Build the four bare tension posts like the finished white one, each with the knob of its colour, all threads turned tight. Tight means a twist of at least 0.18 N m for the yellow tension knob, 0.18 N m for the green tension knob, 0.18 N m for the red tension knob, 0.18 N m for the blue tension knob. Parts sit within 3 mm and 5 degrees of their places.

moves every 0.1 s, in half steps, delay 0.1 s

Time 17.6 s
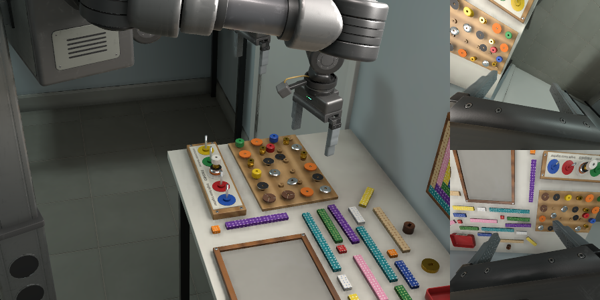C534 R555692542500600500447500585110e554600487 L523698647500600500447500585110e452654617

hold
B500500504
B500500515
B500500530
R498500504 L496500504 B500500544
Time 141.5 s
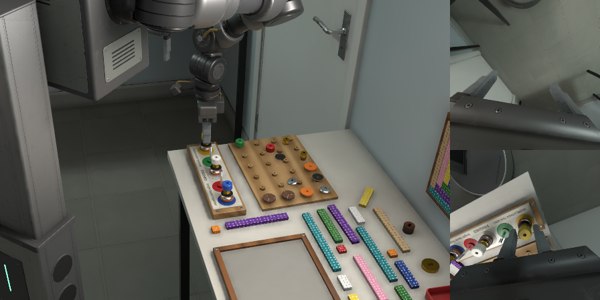C534 R494737610500600500485500599033e532626584 L448713687500600500412500547110e401668625

hold
R500500500500500500500
hold
R500500500500500500467
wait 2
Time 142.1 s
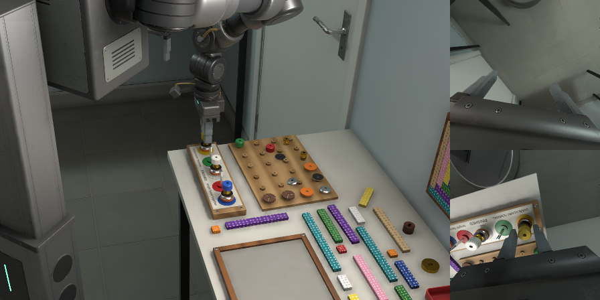C534 R494737610500600500476500597033e532626585 L448713687500600500412500547110e401668625

hold
hold
hold
R500498500500518500500
R500498500500560500500
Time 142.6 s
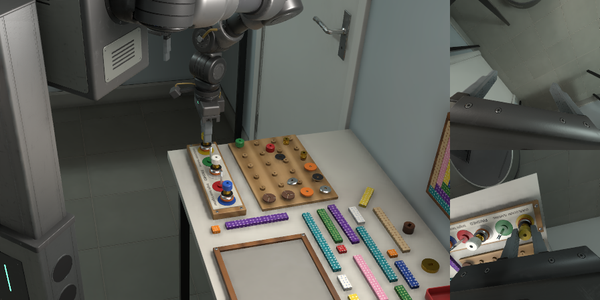C534 R494737610500600500476500597025e532626585 L448713687500600500412500547110e401668625

R500498500500598500500
R500498500500616500500
R500498500500620500500
R500498500500620500500
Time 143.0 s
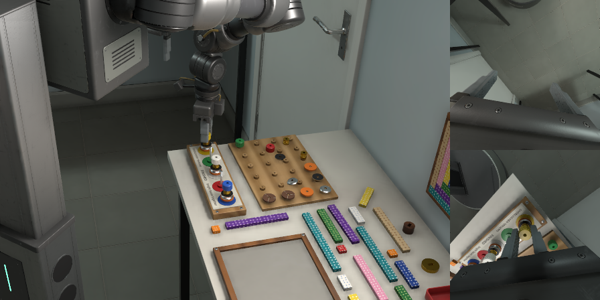C534 R494737609500600500533500594025e534630582 L448713687500600500412500547110e401668625

R500498500500620500500
R500498500500620500500
R500498500500620500500
R500498500500620500500
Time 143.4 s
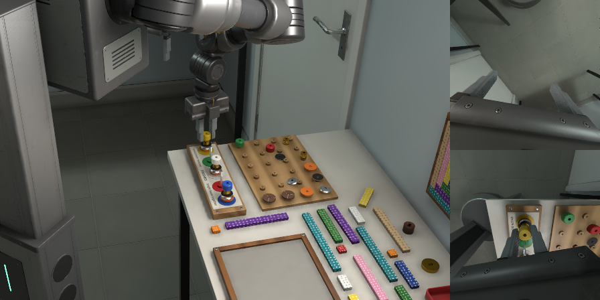C534 R494737609500600500592500539025e535636577 L448713687500600500412500547110e401668625

R500498500500618500500
R500498500500618500500
R500498500500620500500
R502498500500620500500e496518490
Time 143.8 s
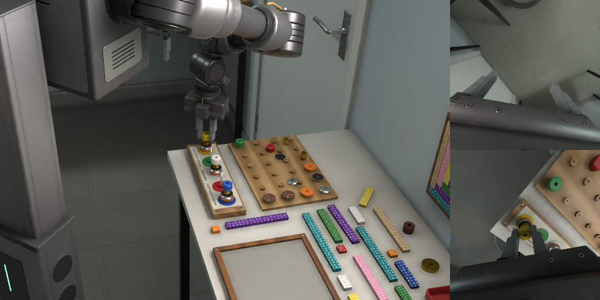C534 R494737609500600500591500458025e535643573 L448713687500600500412500547110e401668625

R502498500500620500500e498504498
R502498500500620500500e500500500
R502498500500620500500e500498502
R502498500500620500500e500502500
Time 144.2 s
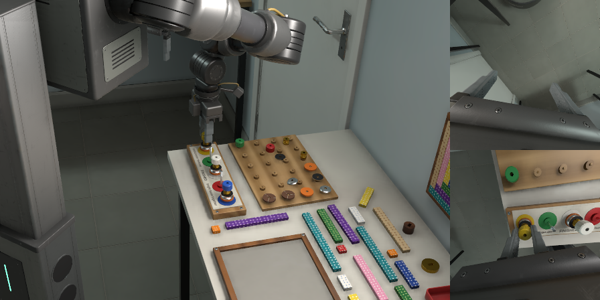C534 R494737610500600500529500404025e535645571 L448713687500600500412500547110e401668625

R502498500498620500500e500498502
R502498500500620500500e500496504
R502498500500620500500e500496502
R502498500500620500500e500498502
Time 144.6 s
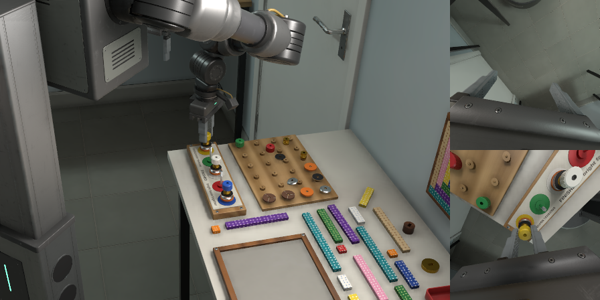C534 R494737610500600500448500414025e535645572 L448713687500600500412500547110e401668625

R502498500500620500500e500500500
R502498500500620500500e500498502
R502498500500604500500e500496502
R500498500500560500500
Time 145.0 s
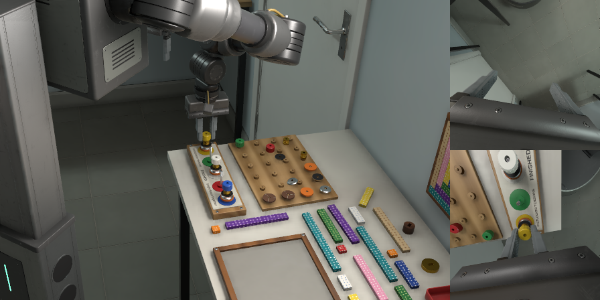C534 R494737610500600500402500481025e535645571 L448713687500600500412500547110e401668625

hold
hold
R500498500500500500500
hold
R500498500500500500510
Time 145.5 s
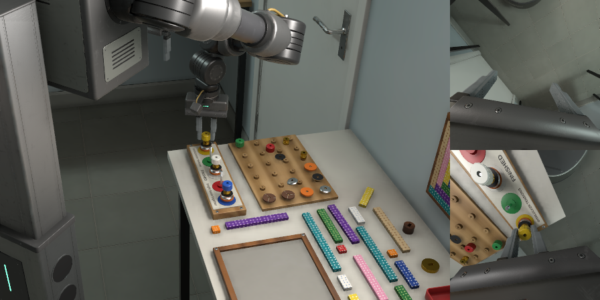C534 R494737610500600500400500508025e535645571 L448713687500600500412500547110e401668625

R500498500500500500508
hold
R500500498
R500500498500496500500
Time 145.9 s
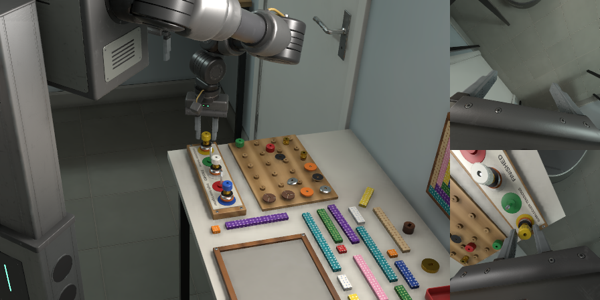C534 R494737610500600500400500508033e535645572 L448713687500600500412500547110e401668625

R500500500500462500500
R500500500500418500500
R500500500500390500500e501472520
R498500500500382500500
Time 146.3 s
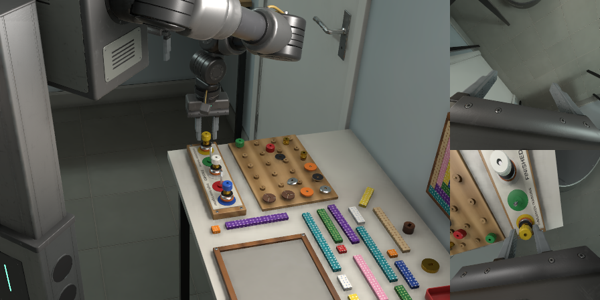C534 R494737610500600500404500471033e535643572 L448713687500600500412500547110e401668625

R500500500500380500500
R498500498500380500500
R500498500500380500500e497468522
R500498500500380500500
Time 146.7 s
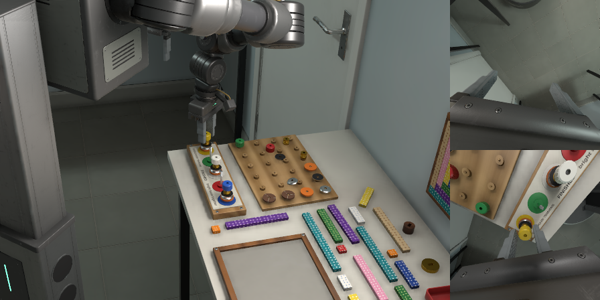C534 R494737610500600500457500410033e535638576 L448713687500600500412500547110e401668625

R500498500500380500500
R500500500500380500500
R500500500500380500500e489466523
R500498500500380500500
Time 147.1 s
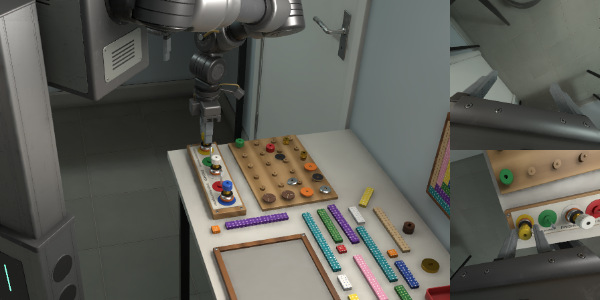C534 R494737610500600500538500408033e534632580 L448713687500600500412500547110e401668625

R500498500500380500500
R498500500500382500500e493484512
R500500500500380500500e498494504
R500500498500380500500e500500500
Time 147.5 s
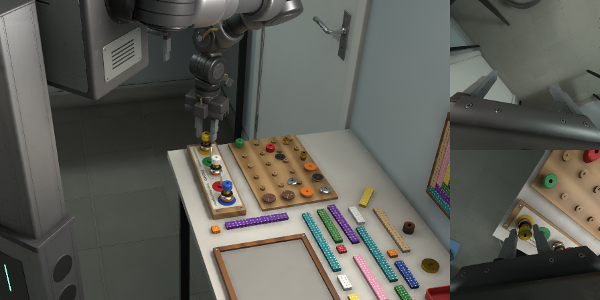C534 R494737610500600500594500467033e532626584 L448713687500600500412500547110e401668625

R500498500500380500500e504502496
R500500500500382500500e502502498
R500500500500382500500e500500500
R500500500500380500500e500498500
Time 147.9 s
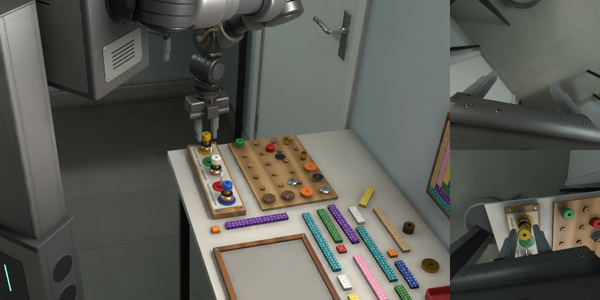C534 R494737610500600500588500548033e532626584 L448713687500600500412500547110e401668625

R500498500500380500500e502500498
R500500500500380500500e500500500
R500500500500380500500e502502498
R498500500500382500500
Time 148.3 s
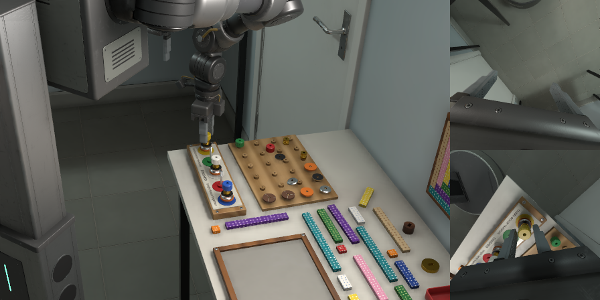C534 R494737610500600500524500597033e532626584 L448713687500600500412500547110e401668625

R500500498500416500500
R500498500500462500500
hold
hold
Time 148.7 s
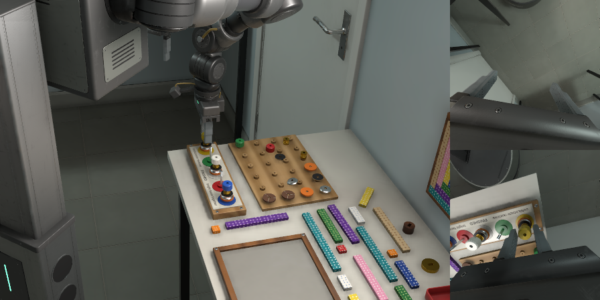C534 R494737610500600501476500597033e532625585 L448713687500600500412500547110e401668625

hold
R500500500498500500467
hold
R500500500500500500500
hold
R500500500
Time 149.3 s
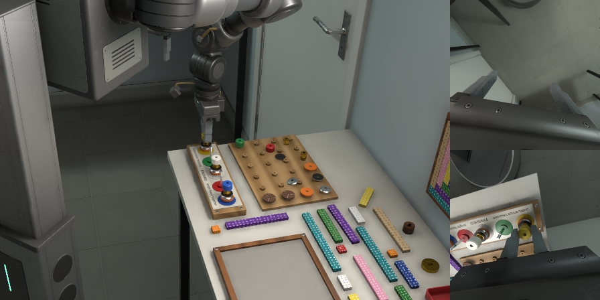C534 R494737610500600500476500597025e531624586 L448713687500600500412500547110e401668625

hold
R500500500500518500500
R500500500500560500500
R500500500500600500500
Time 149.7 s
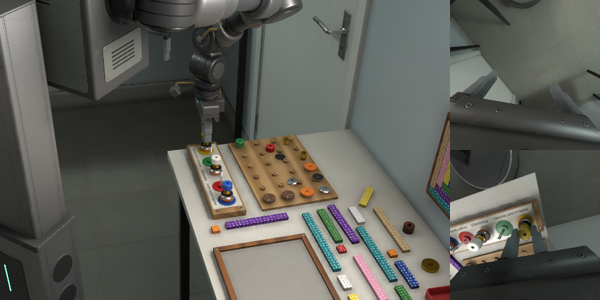C534 R494737610500600500485500599025e531625585 L448713687500600500412500547110e401668625

R500500500500616500500
R500500500500620500500
R500500500500620500500
R500500500500620500500
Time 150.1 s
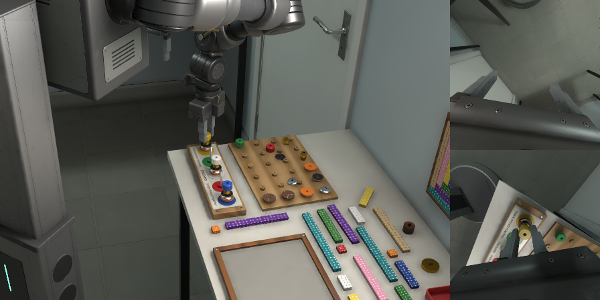C534 R494737609500600500560500580025e534631581 L448713687500600500412500547110e401668625

R500500502500620500500
R500500502500620500500
R500500502500622500500
R500500502500620498500
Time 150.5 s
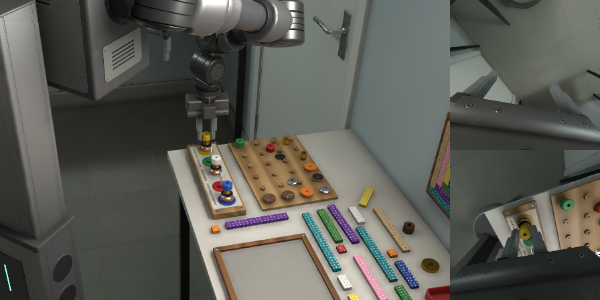C534 R494737609500600500600500508025e535637577 L448713687500600500412500547110e401668625

R502500502500620498500
R502500502500620500500
R502500502500620500500
R502500500500620500500e498508496
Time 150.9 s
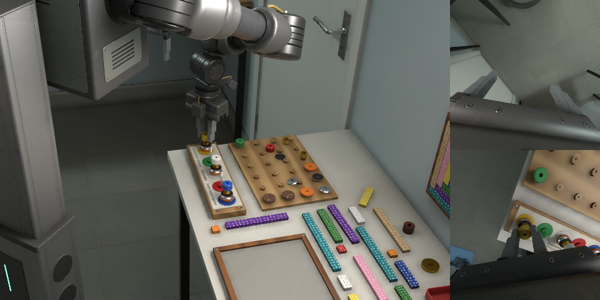C534 R494737609500600500573500432025e535643573 L448713687500600500412500547110e401668625

R502500500500620498500
R502500500500620498500e500496502
R502500500500620500500
R502500500500620500500e500496504
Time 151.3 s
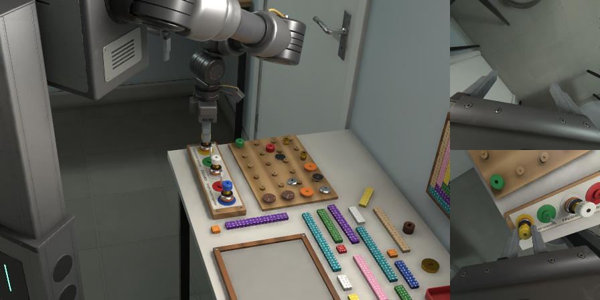C534 R494737610500600500499500400025e535645571 L448713687500600500412500547110e401668625

R502500500500622500500e500498504
R502500500498620500500e500494506
R502500500498620500500e498502500
R502500500498620500500e498498502
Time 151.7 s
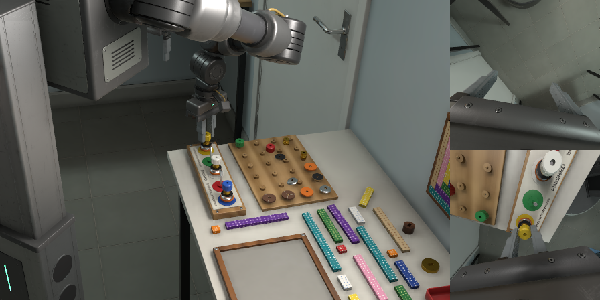C534 R494737610500600500424500435025e535645571 L448713687500600500412500547110e401668625

R502500500500618500500e498500502
R502500500500604500500e500494504
R502500500500560500500
R502500500500522500500
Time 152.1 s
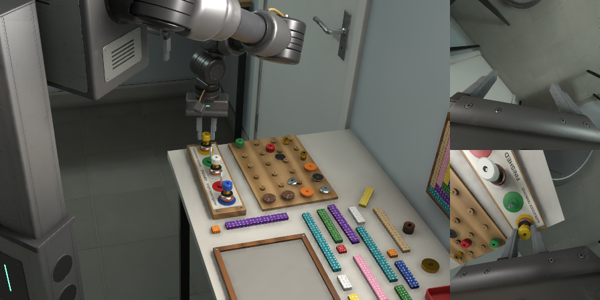C534 R494737610500600500400500504025e535645571 L448713687500600500412500547110e401668625

hold
hold
R502500500500498500510
R502500500500498500508
hold
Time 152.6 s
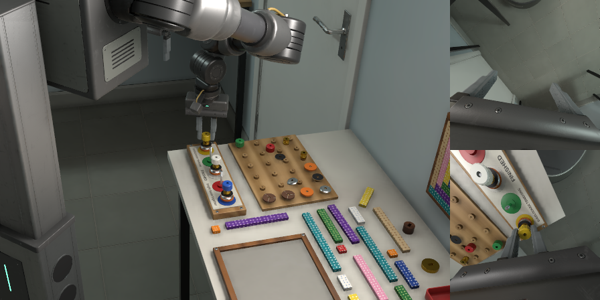C534 R494737610500600500400500508025e535645571 L448713687500600500412500547110e401668625

hold
R498500498500496500500
R498500498500462500500
R498500500500418500500e501478516
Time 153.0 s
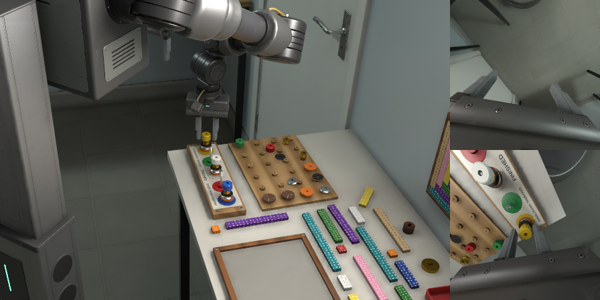C534 R494737610500600500400500507033e535644571 L448713687500600500412500547110e401668625

R498500500500388500500
R500498500500380500500
R500498500500380500500
R500500500500380500500e497468522
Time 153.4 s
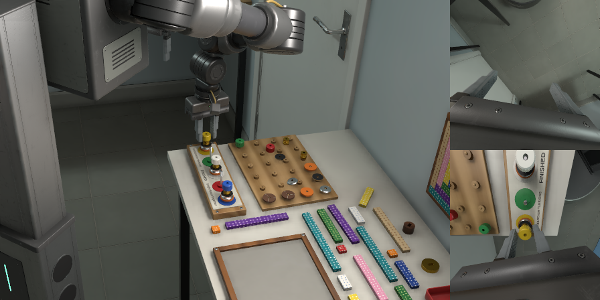C534 R494737610500600500424500435033e536639575 L448713687500600500412500547110e401668625

R498500500500380500500
R498500500500382500500
R500498500500380500500
R500498500500380500500e493468522
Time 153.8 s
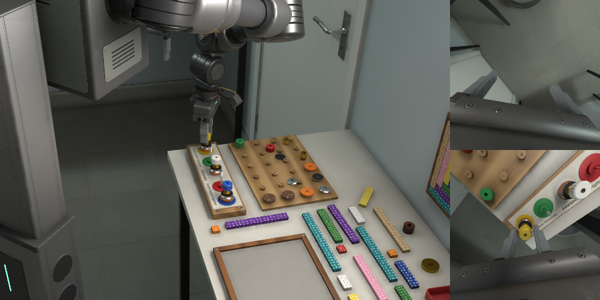C534 R494737610500600500487500401033e535634579 L448713687500600500412500547110e401668625

R500500500500380500500
R500500500500380500500
R500498500500380500500
R500498498500380502500e493482512
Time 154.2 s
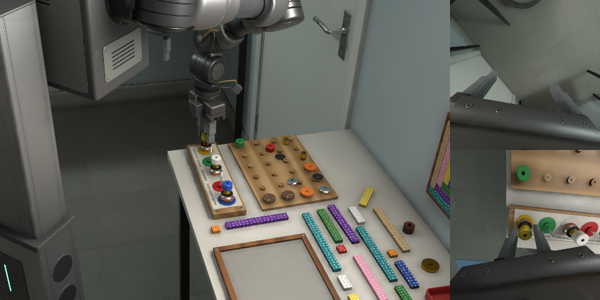C534 R494737610500600500565500424033e533628583 L448713687500600500412500547110e401668625

R500500500500378502500e500494502
R500500500500380500500e502500498
R500500500500380500500e502500498
R498498500500380500500e502500498
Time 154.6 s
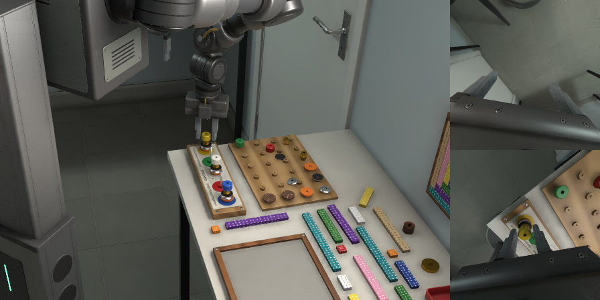C534 R494737610500600500600500498033e532626584 L448713687500600500412500547110e401668625

R498500500500380500500e500498500
R500500500500380500500e502500498
R500500500500380502500e504502496
R500500500500382502500e502502498
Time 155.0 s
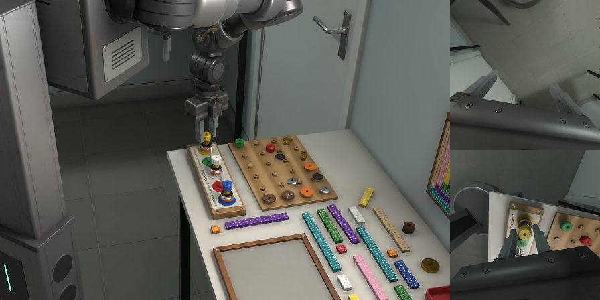C534 R494737610500600500568500573033e532626585 L448713687500600500412500547110e401668625

R500500500500380500500e500500500
R500500500500384500500
R500500498500418500500
R500498500500462500500
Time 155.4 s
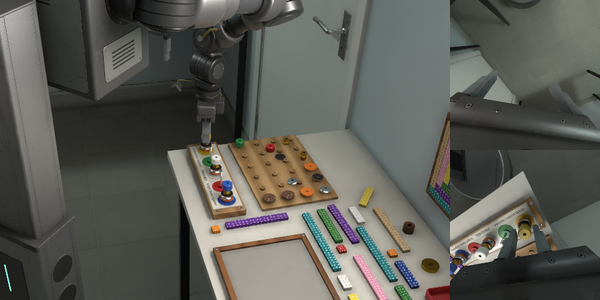C534 R494737610500600500484500599033e531625585 L448713687500600500412500547110e401668625

hold
hold
hold
R500500500500500500467
hold
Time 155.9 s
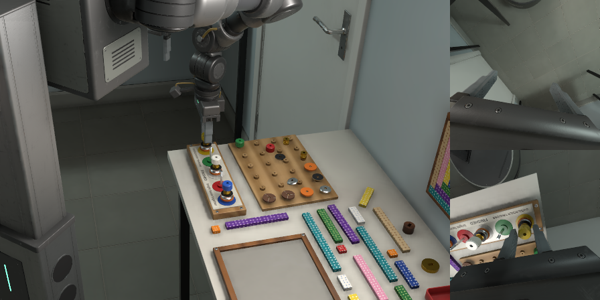C534 R494737610500600500476500597033e531624586 L448713687500600500412500547110e401668625

hold
hold
R500500500500518500500
R500500500500562500500
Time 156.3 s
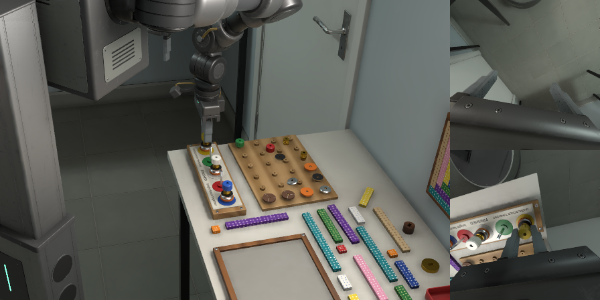C534 R494737610500600500476500597025e531624586 L448713687500600500412500547110e401668625

R500500500500600500500
R500500500500618500500
R500500500500620500500
R500500500500620500500
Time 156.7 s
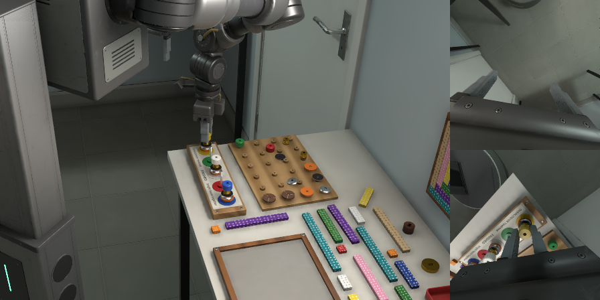C534 R494737609500600500533500595025e533629582 L448713687500600500412500547110e401668625

R500500500500620500500
R500500502500620500500
R500500502500620500500
R500500502500620500500
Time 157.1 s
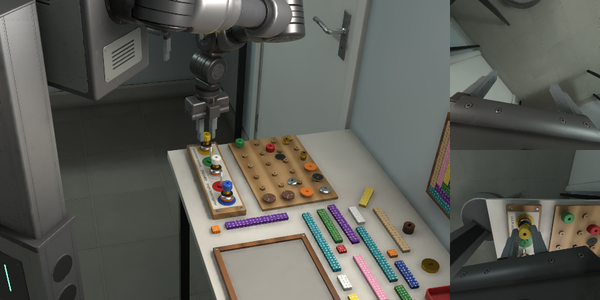C534 R494737609500600500592500539025e535635578 L448713687500600500412500547110e401668625

R500500502500620498500
R502500502500620498500
R502500502500620500500
R502500502500620500500e499522486
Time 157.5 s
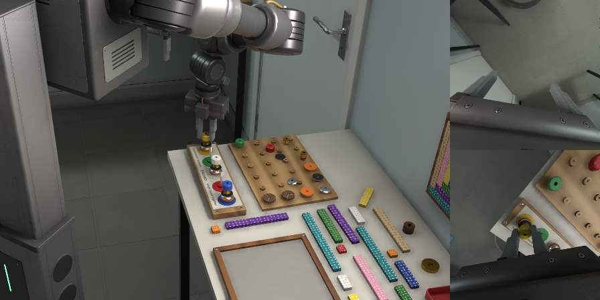C534 R494737609500600500591500458025e535642574 L448713687500600500412500547110e401668625

R502500502500620500500e498510494
R502500500500620498500e498504498
R502500500500620498500e500500500
R502500500500620500500e500500500
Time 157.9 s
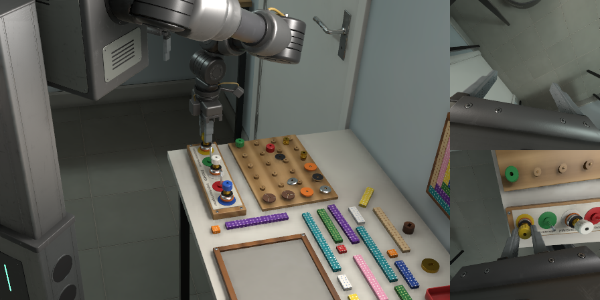C534 R494737609500600500519500402025e535645572 L448713687500600500412500547110e401668625

R502500500500620500500e500498502
R502500500500618500500e498500502
R502500500498620500500e500496504
R502500500498620500500
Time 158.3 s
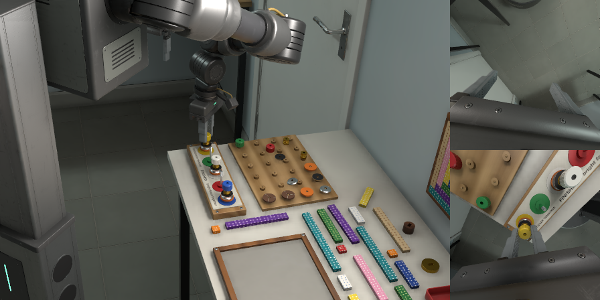C534 R494737610500600500448500414025e535645572 L448713687500600500412500547110e401668625

R502500500500618500500e500498500
R502500498500620500500
R502500498500604500500e500498502
R502500498500560500500
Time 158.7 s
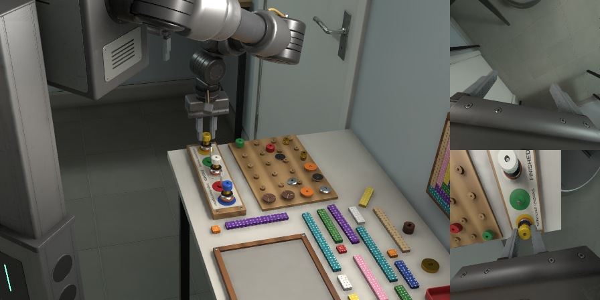C534 R494737610500600500402500481025e535645571 L448713687500600500412500547110e401668625

hold
hold
hold
R502500498500498500510
R502500498500498500508
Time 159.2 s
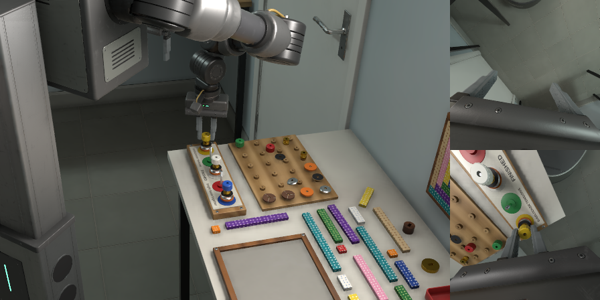C534 R494737610500600500400500508025e535645571 L448713687500600500412500547110e401668625

hold
hold
R498500500500484500500
R498500500500444500500
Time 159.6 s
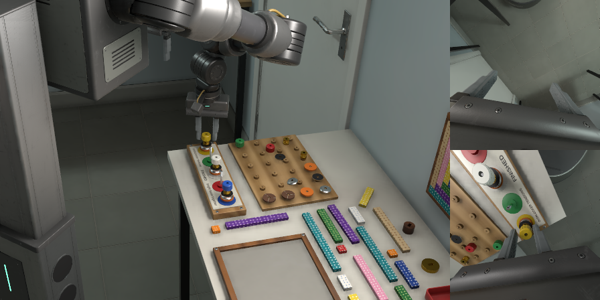C534 R494737609500600500400500507033e535645571 L448713687500600500412500547110e401668625

R498500502500406500500
R498500500500388500500e501470520
R498498500500386500500
R500498500500384500500
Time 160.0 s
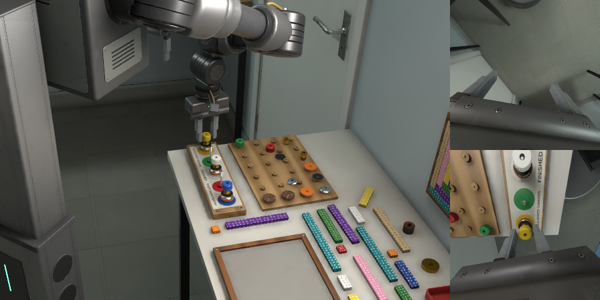C534 R494737610500600500416500446033e535642573 L448713687500600500412500547110e401668625

R500500500500388500500
R500500500500386500500
R500500500500388500500e495472520
R500498500500388500500
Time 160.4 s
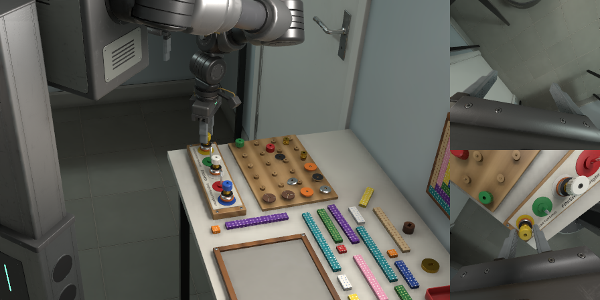C534 R494737610500600500479500402033e535637577 L448713687500600500412500547110e401668625

R500498498500386500500
R498500498500386500500e491470522
R500500500500388500500
R500500500500386500500
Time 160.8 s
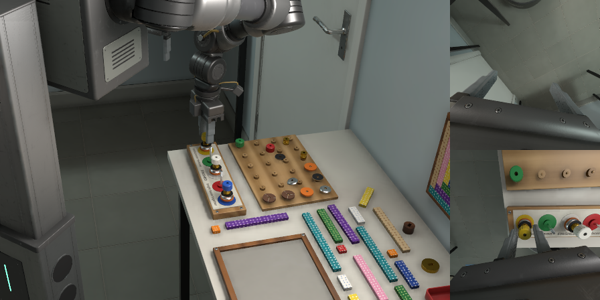C534 R494737609500600500555500417033e534631581 L448713687500600500412500547110e401668625

R500500500500386500500
R500500500500388500500e496486510
R500498500500388500500e500502500
R500500500500386500500
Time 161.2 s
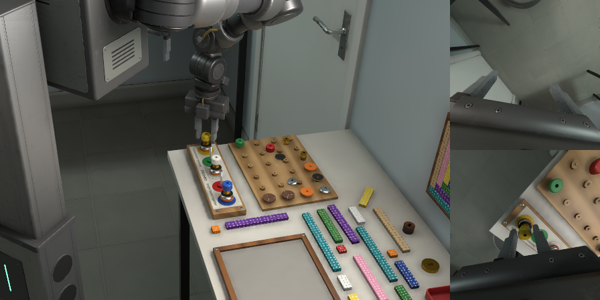C534 R494737610500600500598500480033e532626585 L448713687500600500412500547110e401668625

R500500500500386500500e500498500
R500500500500386500500e502502498
R500500500500386500500e502502498
R500500500500386500500e502500498
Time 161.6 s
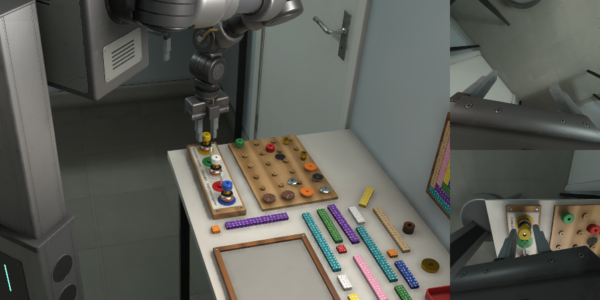C534 R494737610500600500583500556033e532626584 L448713687500600500412500547110e401668625

R500498500500386500500e500498500
R500500498500386500500e502500498
R500500500500386500500e502500498
R500500500500386500500e500500500
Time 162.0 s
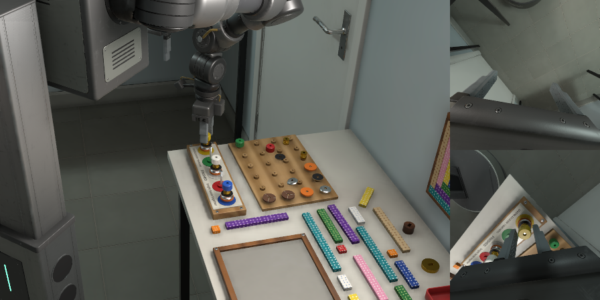C534 R494737609500600500518500598033e532626584 L448713687500600500412500547110e401668625

R500500500498402500500
R500500500498442500500
R500498500500480500500
hold
